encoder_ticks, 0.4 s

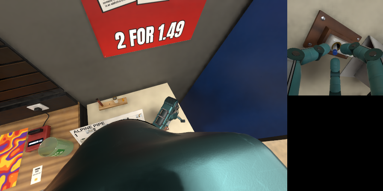R joints 55 6 101 -18 -96 -151, 232 -248 81, -16 37 -92, 4 93 37, 22, tips 0 -19 153, 17 10 152, -17 10 152. Torso joints 828. Base. Camera 92 -25 856, 46 -19 -87, -38 -93 0
2668,2114,3197,1847,953,334,22,0,-19,153,17,10,152,-17,10,152,828,0,0,2048

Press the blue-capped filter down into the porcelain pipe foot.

2666,2109,3196,1845,959,338,20,0,-17,153,15,8,152,-15,9,152,828,0,0,2048
